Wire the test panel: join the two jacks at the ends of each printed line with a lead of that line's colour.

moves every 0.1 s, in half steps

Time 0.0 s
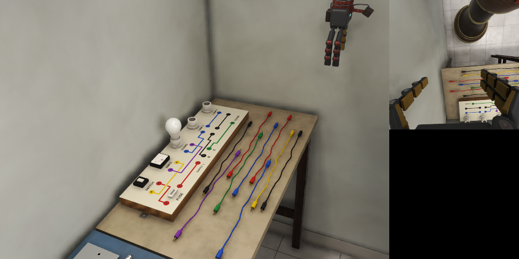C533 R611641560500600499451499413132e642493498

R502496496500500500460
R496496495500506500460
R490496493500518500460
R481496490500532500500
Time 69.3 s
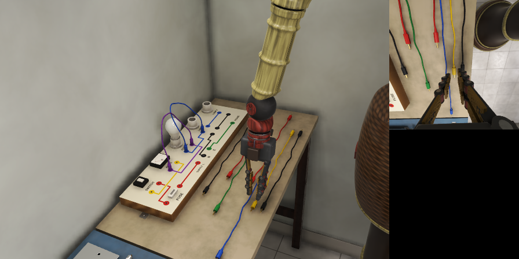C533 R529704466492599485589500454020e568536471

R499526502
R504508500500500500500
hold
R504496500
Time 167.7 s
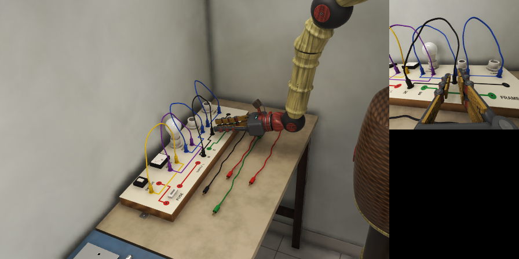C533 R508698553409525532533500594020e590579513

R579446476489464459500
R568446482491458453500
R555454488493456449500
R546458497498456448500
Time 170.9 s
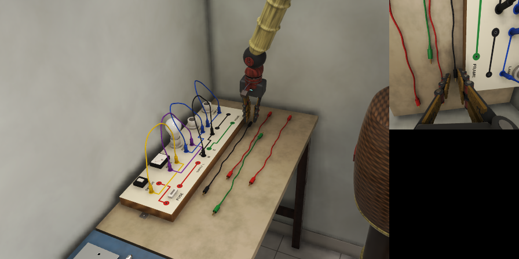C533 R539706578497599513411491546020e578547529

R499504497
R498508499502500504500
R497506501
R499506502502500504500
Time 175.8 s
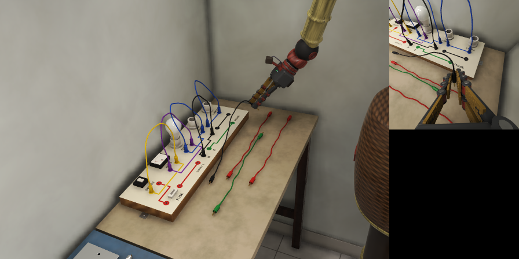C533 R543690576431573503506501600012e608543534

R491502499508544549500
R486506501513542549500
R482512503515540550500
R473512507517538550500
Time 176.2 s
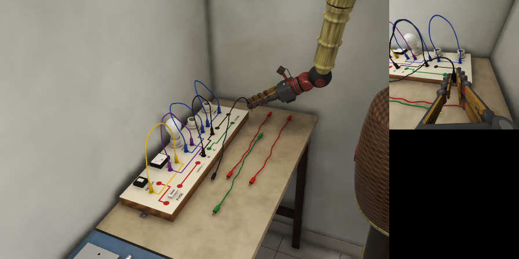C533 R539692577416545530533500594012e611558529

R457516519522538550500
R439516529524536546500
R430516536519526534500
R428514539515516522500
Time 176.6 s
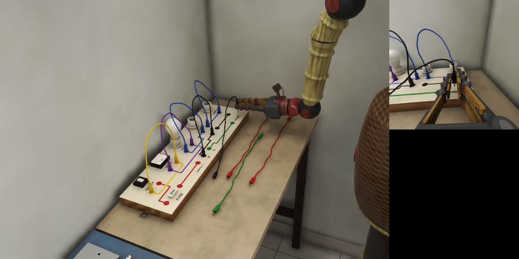C533 R527695584416516551552500586012e601581526

R444512532509508512500
R465512521
R483506509
R495500501500500500500
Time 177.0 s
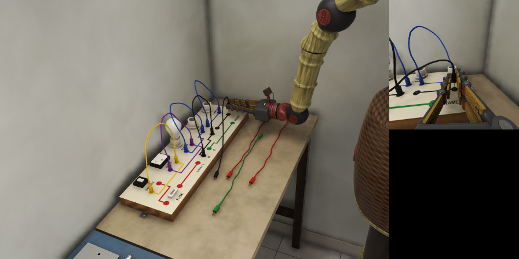C533 R520698588416511553554500584012e596590526

hold
hold
hold
R498502499501500503500
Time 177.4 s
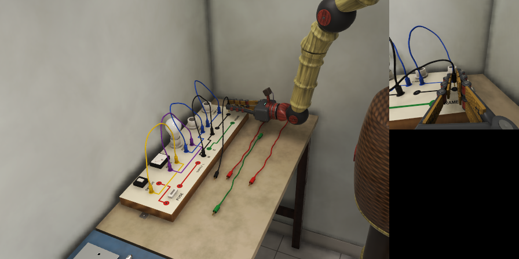C533 R520698588416511553554500584012e596590526

R498508499500500504500
R498512499
R499510497
R502508497
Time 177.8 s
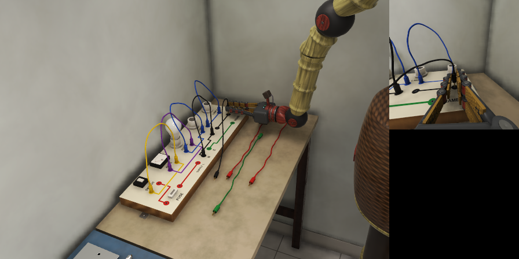C533 R519701588416510553554501584012e596594527

R502506497
R500500500
R498498499
R499498497
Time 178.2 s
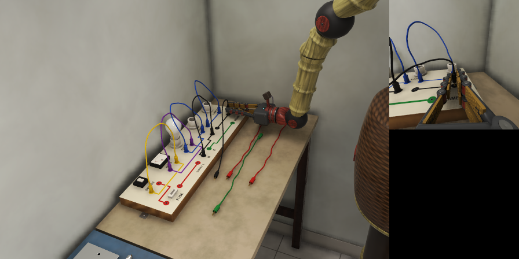C533 R519702589416510553554501584012e596595527

R502498497
R502502497
R500508496
hold
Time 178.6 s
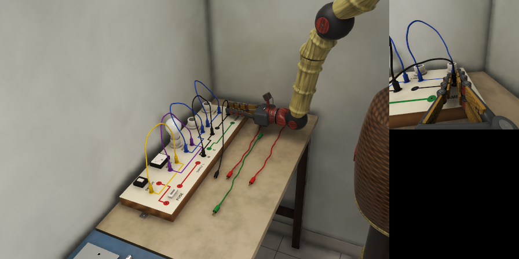C533 R519703589416509554554501584012e595596527

hold
R499498497500500500500
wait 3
R499496497500500500510
R499496497500500500507
hold
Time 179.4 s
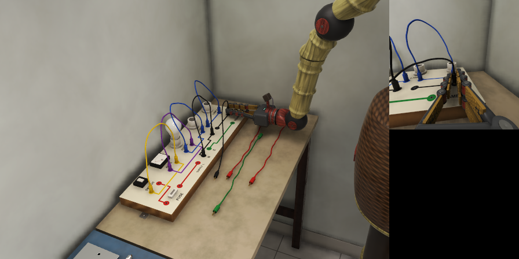C533 R519703589416509554554501584013e595596527

hold
hold
hold
R501494498
R499486502499500495500
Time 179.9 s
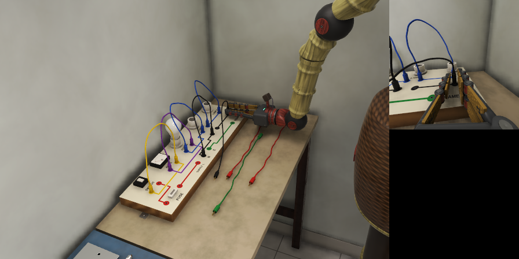C533 R519703589416509554554501584019e595596527

R496476502494500490500
R495466504492500486500
R497470501492500486500
R498480499
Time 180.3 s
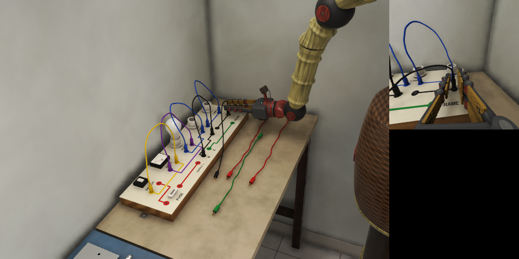C533 R518698590417519553554500584019e595586526

R499492497
hold
R500496500500500500488
hold
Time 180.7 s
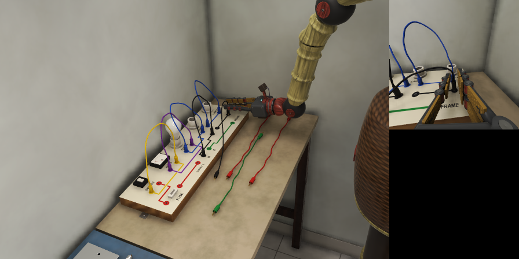C533 R518698590418520553554500584019e595584526

hold
hold
hold
hold
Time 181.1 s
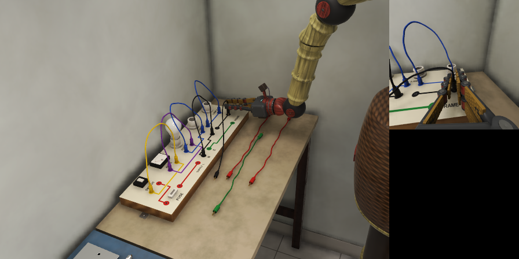C533 R518698590418520553554500584009e595584526

hold
R500504496
R501514494
R505524491
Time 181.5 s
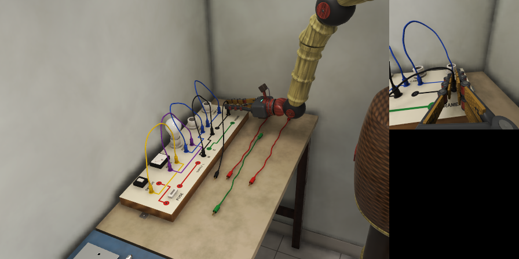C533 R518699590418520553554500584009e595585526

R506532490
R506538490
R507538488
R508538486e502526497
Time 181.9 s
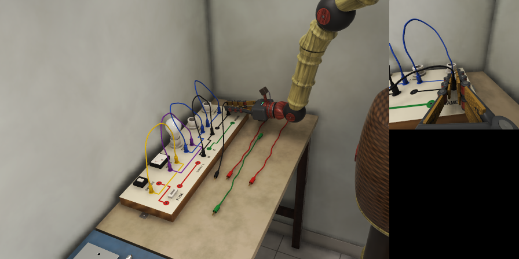C533 R518700590417517553554499584009e594590527

Re502518497
hold
R509538489
hold
R506528490
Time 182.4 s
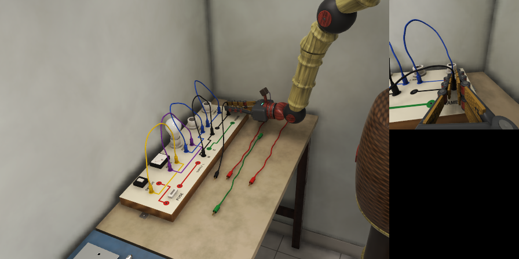C533 R518700590417516553554499584009e595591526

R503508495
R500498496492500493511
R502496497
hold
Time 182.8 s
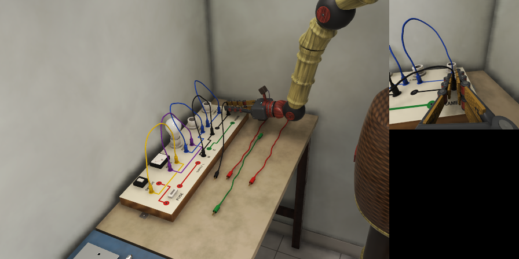C533 R518700590417519553554500584009e595588526

hold
hold
hold
hold
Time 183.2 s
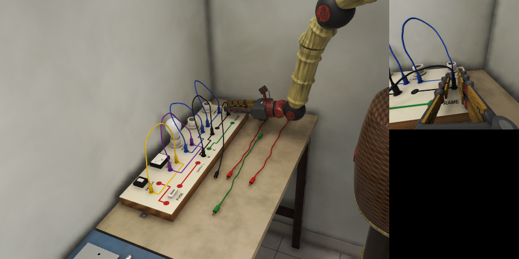C533 R518701590418520553554501584020e595587526

R499496497
hold
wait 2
R521492484502498497500
R539486469504496493500
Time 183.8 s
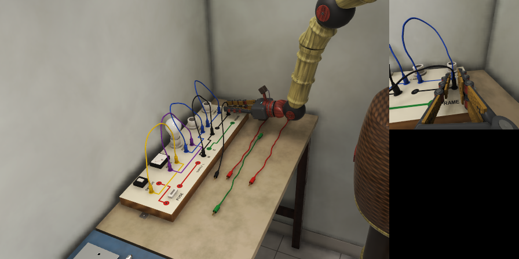C533 R519700589417521553554500584020e595586526

R552476451516484477500
R549468443529472459500
R542464444537464448500
R533468447541458445500
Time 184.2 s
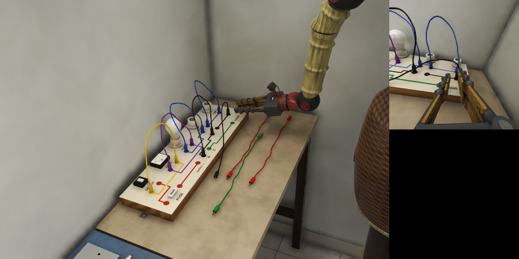C533 R529695579416533544537474589020e602572524

R524470451542454448500
R518472453544450449500
R515472455544446452500
R514472457543444454500
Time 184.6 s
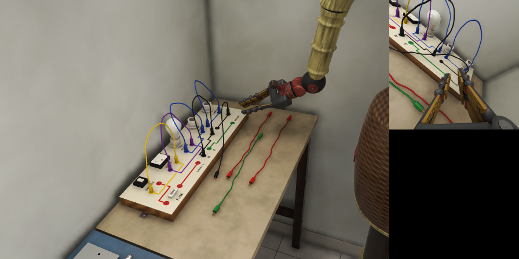C533 R533690569419551529493442581020e607556520

R510474455543442458500
R507476453544438461500
R500480452544432463500
R495482453545430466500
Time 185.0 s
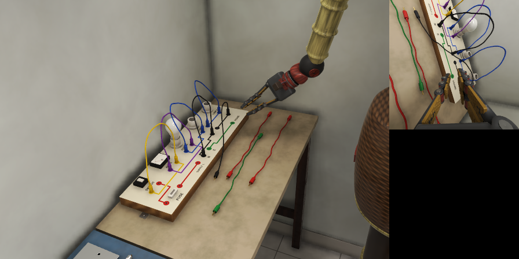C533 R535686560426565514447430547020e608544515

R492486451544428468500
R488486449545426471500
R485488447543424474500
R481492445541420478500
